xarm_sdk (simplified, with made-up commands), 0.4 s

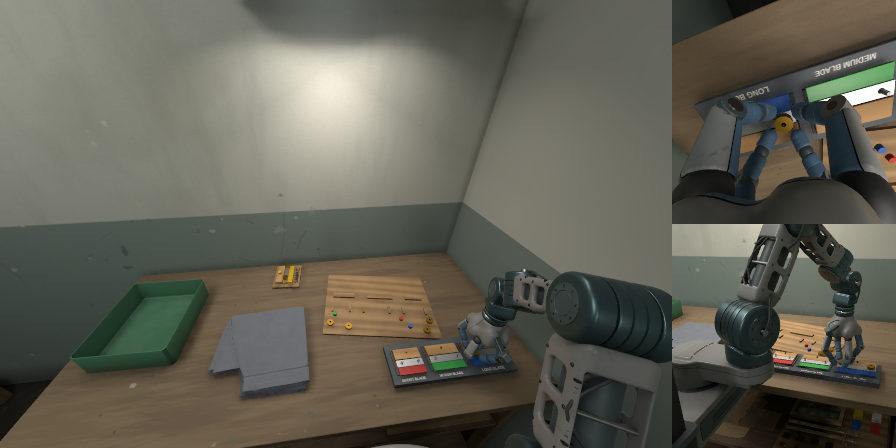R 372 -334 60, 0 0 -100, 89 46 0, 33, tips 0 -26 157, 26 0 158, 0 26 157, -26 0 158. Base. Camera 29 152 772, 85 -10 -52, -12 -99 0
arm.set_servo_cartesian([371.8, -333.5, 60.1, 179.8, -0.1, 117.4])
arm.set_gripper_position(176)
arm.move_thumb(0.0, -26.0, 157.1)
arm.move_index(26.1, 0.0, 157.5)
arm.move_middle(0.0, 26.1, 157.3)
arm.move_ring(-26.1, 0.0, 157.5)
base.move(0.0, 0.0, 0.0)

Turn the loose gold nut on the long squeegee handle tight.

arm.set_servo_cartesian([371.9, -333.5, 59.8, 180.0, -0.1, 171.8])
arm.set_gripper_position(175)
arm.move_thumb(0.0, -25.6, 157.1)
arm.move_index(25.9, 0.0, 157.5)
arm.move_ring(-26.2, 0.0, 157.6)
